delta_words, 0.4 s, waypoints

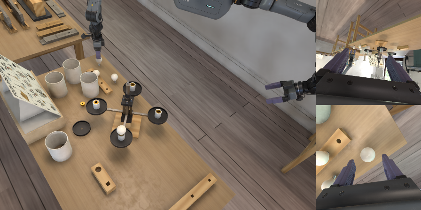R -288 1037 1258, 0 100 1, -16 -1 99, 68. L 679 796 777, -76 62 20, -26 0 -97, 94. Base. Camera 1145, 10 77 63, 99 -12 0

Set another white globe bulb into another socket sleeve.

R left 2 down 54 near 1 tipaway 0 L right 0 open 1 B500500500
